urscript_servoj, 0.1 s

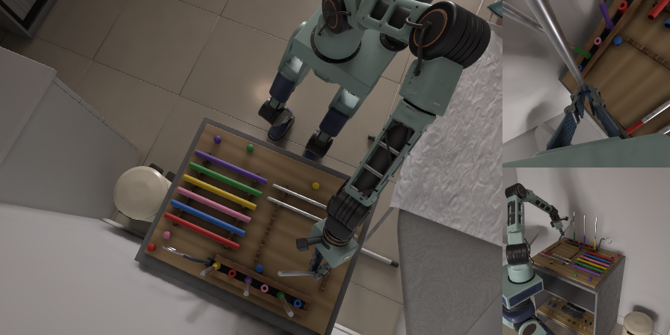R joints -59 43 -38 97 53 23 14, 599 330 156, 46 20 -86, -31 -87 -37, 10. Torso joints 394. Base. Camera 647 159 1100, -17 -14 -97, -60 80 -1
servoj([-1.0296, 0.7482, -0.6606, 1.6990, 0.9301, 0.4077, 0.2515])
rq_move(237)
set_torso([0.394])
set_base([0.000, 0.000, 0.0000])

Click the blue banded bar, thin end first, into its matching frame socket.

servoj([-1.0330, 0.7530, -0.5916, 1.7333, 0.9464, 0.1392, 0.0355])
rq_move(254)
set_torso([0.395])
